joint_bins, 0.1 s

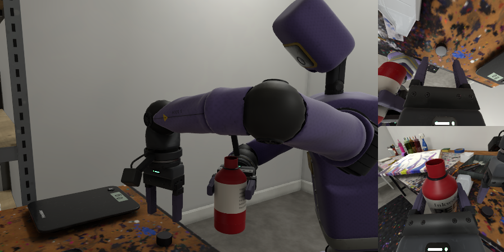R joints 66 8 -79 113 -157 20 -146, 280 223 117, 9 100 0, 100 -9 -1, 56. L joints -47 129 55 98 109 -80 106, 403 219 65, -1 0 -100, 92 -39 -1, 50. Torso joints 218. Camera 236 789 338, 20 -96 -18, -98 -20 0

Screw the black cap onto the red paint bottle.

128 128 128 128 128 128 128 173 126 127 126 129 126 132 129 188 128
